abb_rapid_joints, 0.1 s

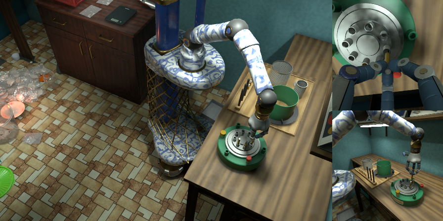R joints 0 47 -19 74 16 61 -6, 616 -109 178, 1 1 -100, 96 -27 1, 3, tips 0 -9 146, 9 5 146, -9 5 146. Torso joints 587. Base. Camera 1014 -939 1340, -51 40 -76, 62 78 0
MoveAbsJ [0.3,46.8,-18.8,74.2,16.4,61.2,-6.0], vmax, fine, tool0;
g_MoveTo 3.4;
Set_thumb [0.0,-9.0,145.6];
Set_index [8.9,4.8,145.7];
Set_middle [-8.7,5.0,145.5];
Set_torso [587.2];
Set_base [0.0,0.0,0.0];

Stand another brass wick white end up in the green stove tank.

MoveAbsJ [0.4,47.3,-18.3,76.0,16.9,58.2,-6.4], vmax, fine, tool0;
g_MoveTo 0.0;
Set_thumb [0.0,2.3,139.2];
Set_index [-5.6,-3.7,136.5];
Set_middle [5.7,-3.5,136.4];
